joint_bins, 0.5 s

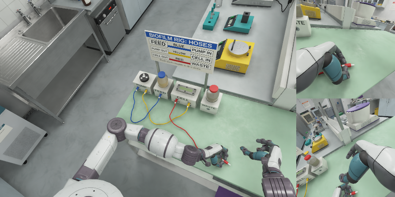R joints 129 111 -78 126 -100 57 -88, 567 -553 251, 53 53 -67, 60 -78 -14, 45, tips 21 13 152, 21 103 153, 9 54 92. L joints 110 -2 -94 100 -144 51 -70, 535 -474 0, -26 -61 -75, -92 38 1, 0, tips 25 -42 133, 28 -70 135, 9 -54 91. Torso joints 328. Base. Camera 235 -300 1153, 48 28 -83, 24 -95 -18

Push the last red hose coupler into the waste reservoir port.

128 128 128 128 128 128 128 98 128 128 128 128 128 128 128 128 128 128 128 128 128 128 128 128 0 128 125 126 129 131 126 128 128 124 128 128 128 128
